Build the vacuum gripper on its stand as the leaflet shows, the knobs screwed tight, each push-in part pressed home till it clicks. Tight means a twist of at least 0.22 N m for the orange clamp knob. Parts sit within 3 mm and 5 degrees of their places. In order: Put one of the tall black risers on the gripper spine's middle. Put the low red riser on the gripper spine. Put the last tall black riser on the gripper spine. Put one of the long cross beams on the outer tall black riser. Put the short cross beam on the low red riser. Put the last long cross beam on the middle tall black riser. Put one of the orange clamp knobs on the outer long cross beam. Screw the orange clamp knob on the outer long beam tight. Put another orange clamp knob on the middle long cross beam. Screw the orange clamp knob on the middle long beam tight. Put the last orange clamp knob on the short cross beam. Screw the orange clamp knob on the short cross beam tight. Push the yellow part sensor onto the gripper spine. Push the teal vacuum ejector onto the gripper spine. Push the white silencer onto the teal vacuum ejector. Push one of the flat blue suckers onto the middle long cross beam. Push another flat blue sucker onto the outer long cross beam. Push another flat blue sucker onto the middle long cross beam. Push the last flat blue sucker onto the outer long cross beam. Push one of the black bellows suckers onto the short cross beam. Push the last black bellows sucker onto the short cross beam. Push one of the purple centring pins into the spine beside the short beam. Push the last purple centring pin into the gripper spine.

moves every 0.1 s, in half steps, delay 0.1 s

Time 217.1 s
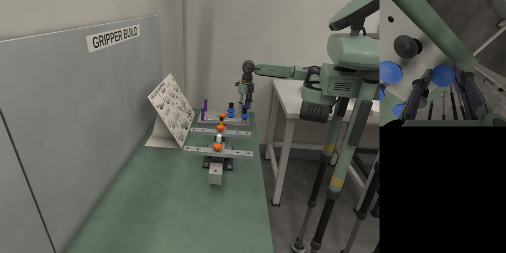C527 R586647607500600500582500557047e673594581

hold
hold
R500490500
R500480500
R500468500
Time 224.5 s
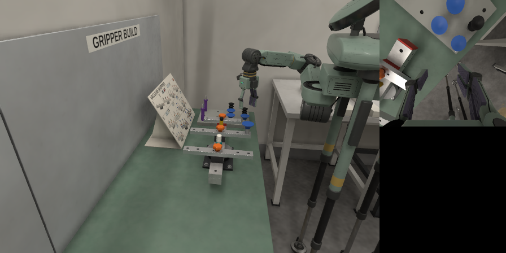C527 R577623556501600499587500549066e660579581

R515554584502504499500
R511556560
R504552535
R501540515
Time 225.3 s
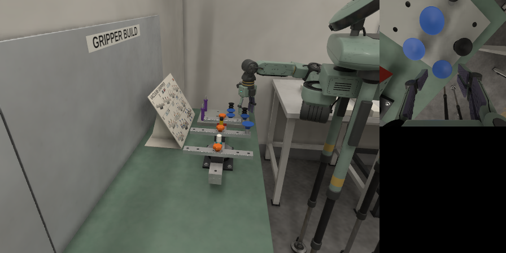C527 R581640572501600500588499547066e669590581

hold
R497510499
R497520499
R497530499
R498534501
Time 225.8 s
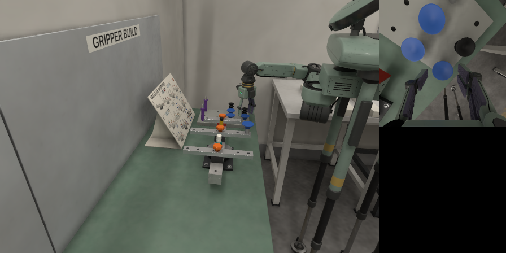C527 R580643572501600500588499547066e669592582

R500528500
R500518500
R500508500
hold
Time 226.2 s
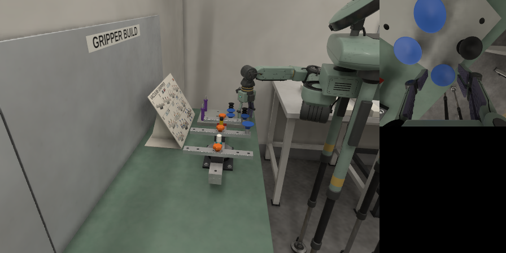C527 R580647572501600500588499547066e669594582

hold
R500500500501502502470
hold
R500500500500500500500
hold
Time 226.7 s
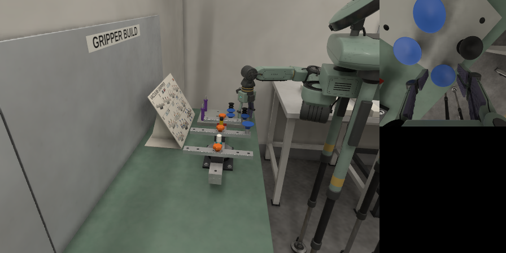C527 R580647572500600500589500546061e670594582

hold
hold
hold
hold
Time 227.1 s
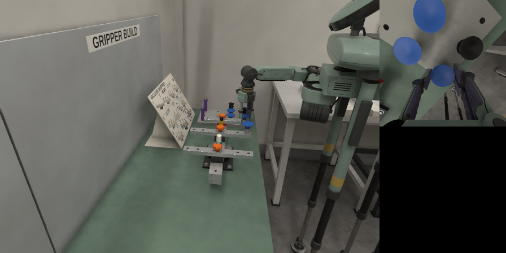C527 R580647572500600500589500546047e670594582

hold
hold
R500492500
R500480500
R500468500
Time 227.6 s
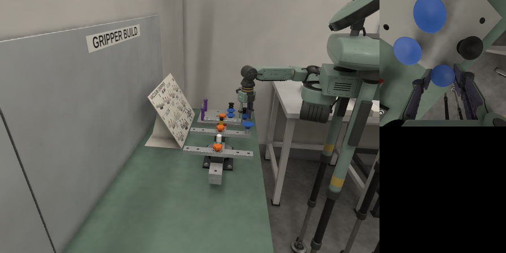C527 R580646572500600500589500546047e670593582

R501460496
R503440478500498500500
R505422456500496500500
R507418425500494500500
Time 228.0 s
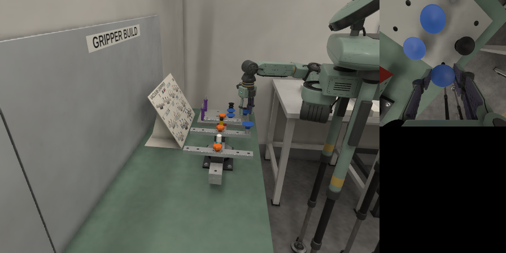C527 R580638571500600500588500547047e669589581

R508426404497492499500
R506438387497490499500e471458498
R503444378497488499500
R500454377497488499500
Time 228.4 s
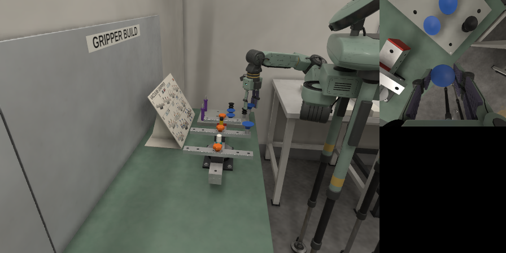C527 R582621549500600501585500552047e664577579

R498458375497490499500
R493462375497490499500e413460501
R490464372498488501500e394464502
R484464372498488501500e373470497
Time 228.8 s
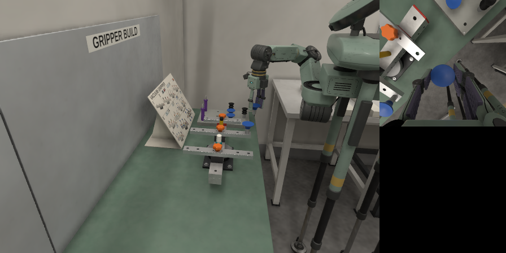C527 R581613524500600501581500559047e648567579

R482462373497488499500e353474487
R476462375497488499500e331490478
R473464378498490501500e327494462
R470464375498490501500e331490440
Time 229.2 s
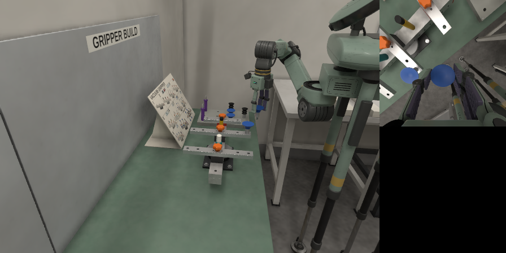C527 R576605499500600501576500565047e615562574

R467464378498490501500e346488422
R461468380498488501500e357496409
R457474381498488501500e363506398
R451484377498488501500e382502390
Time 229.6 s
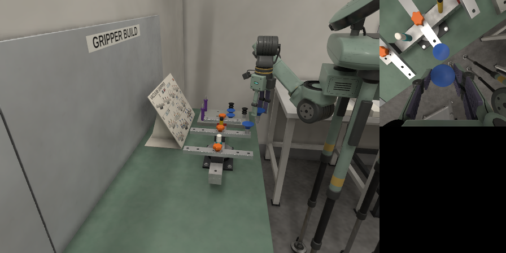C527 R570599477500600501571499570047e592560561

R451496382498490501500e397512391
R454522397499492503500e419522404
R462546418499492503500e443524429
R474558452e469522467
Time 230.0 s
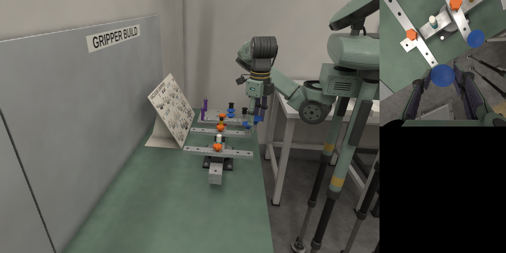C527 R560600451501600501566499576047e567564536

R487558477
R495548493
R498530501
R499514503
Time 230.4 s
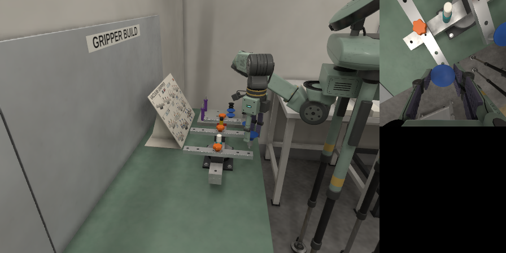C527 R557609446500600500564500577047e565566534

hold
hold
hold
R500506500
R500514500
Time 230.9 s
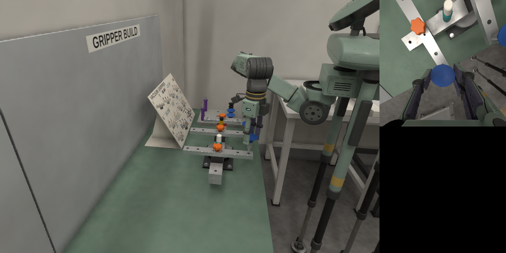C527 R557611447500600500564500577047e565567535

R500520500
R500520500
R500520500
R500520500
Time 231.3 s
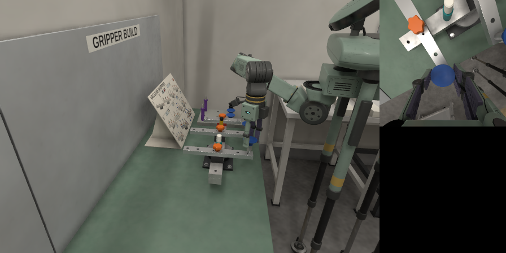C527 R557615447500600500564500577047e564568535

R500520500
R500520500
R500522500
R500526500
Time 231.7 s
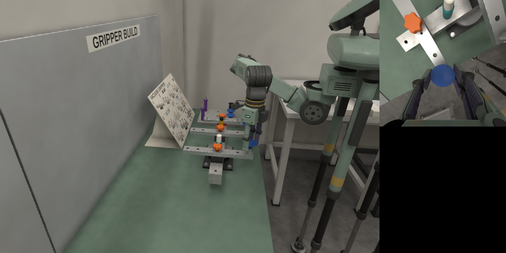C527 R557617447499600500564500577047e564569536

hold
hold
R500516500
R500508500
R500502500
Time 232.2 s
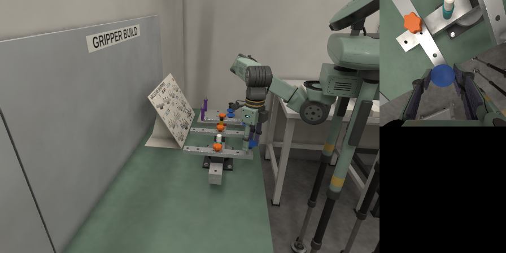C527 R557618447499600500564500577047e564569536

R500496500
R500494500
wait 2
R502494499499500498515
hold
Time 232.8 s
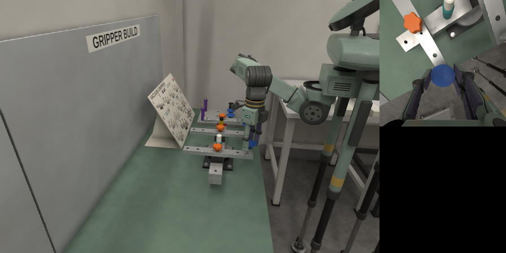C527 R557618447500600500564500577047e564569536

hold
hold
hold
hold
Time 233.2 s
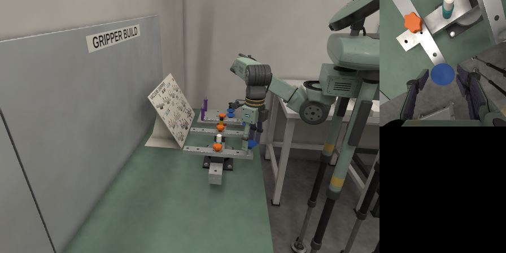C527 R558617447500600500564500577062e564569536

R500492500e497502497
R498478501e499498498
R500458506e506488500
R500442517e515478507
R501444544500504500504e526484531
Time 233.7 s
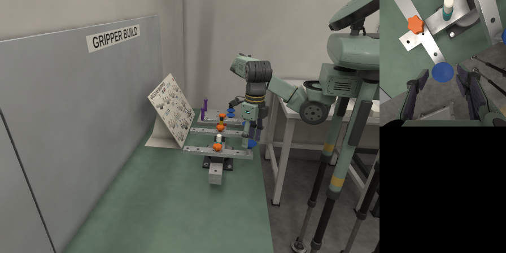C527 R557611447500600500564500577062e565567536

R501462580500510500500e538502565
R501488610500514500500e550520592
R502508623500514500500e560534602
R503520626502514499500e566544601
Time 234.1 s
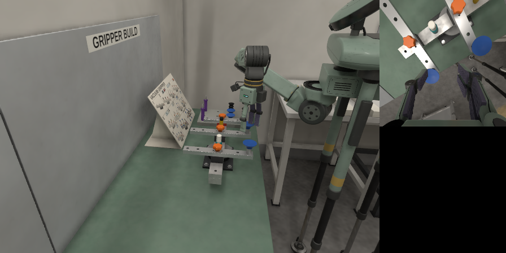C527 R558604462500600499569501573066e572568548

R503526626502514499500e585534599
R502526629502516499500e605516592
R502524629502516499500e625500582
R504524628502514499500e623508570
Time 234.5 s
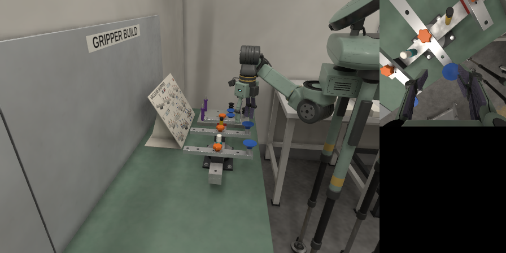C527 R558609487499600499576501565066e589575568

R504524628502514499500e624502555
R504524628502514499500e616512545
R502524629502516499500e620500531
R502524625502516499500e604508522
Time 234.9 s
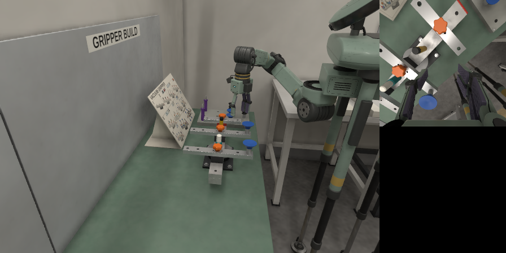C527 R559614517500600499583501556066e621577582

R501522625502516499500e597504514
R501524627500514500500e587502507
R502526625502514499500e574508505
R502532625502514499500
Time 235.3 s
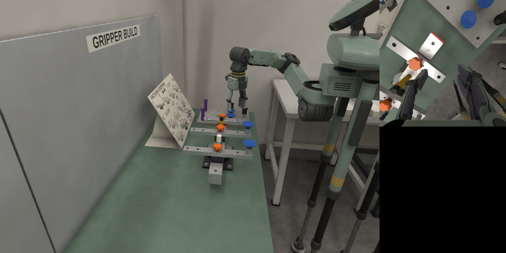C527 R559618540500600499588500548066e636578584

R502538623502514499500
R501544614503514501500e546506498
R501550597503512501500e535500496
R500552572503508501500e522512501
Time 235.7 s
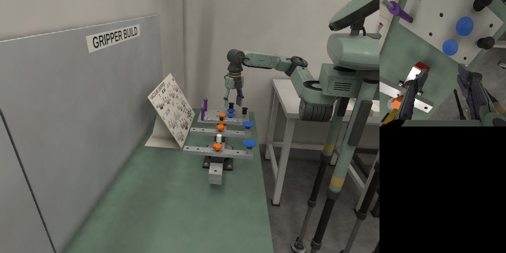C527 R560627568500600499593500538066e648582585

R499556543
R497550522502502499500
R498536507
R498520501501502502500
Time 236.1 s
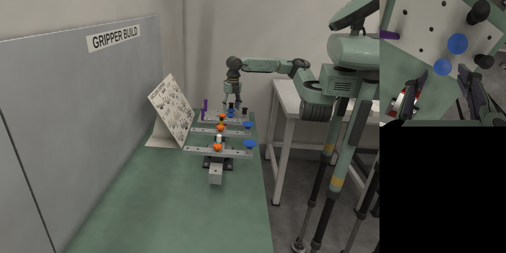C527 R560638576501600500594499535066e650586586

R499508498
hold
hold
hold
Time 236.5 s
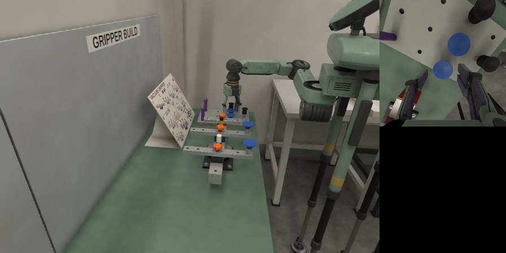C527 R560640576500600500594500534066e650587586

R499510498
R499522498
R499532498
R500534500
